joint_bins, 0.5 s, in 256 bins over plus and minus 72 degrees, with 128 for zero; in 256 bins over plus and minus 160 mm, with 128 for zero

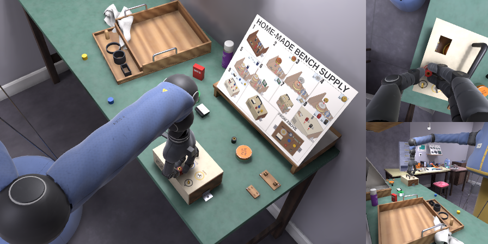R joints 94 55 -107 103 -77 -1 99, 726 -405 102, -1 -1 -100, 78 62 -1, 4, tips 0 -15 177, 15 10 177, -15 12 177. Torso joints 742. Base. Camera 608 -994 1159, 13 58 -80, 98 -22 0

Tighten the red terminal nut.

122 128 136 127 125 125 219 0 128 128 128 128 128 128 128 128 128 134 128 128 128
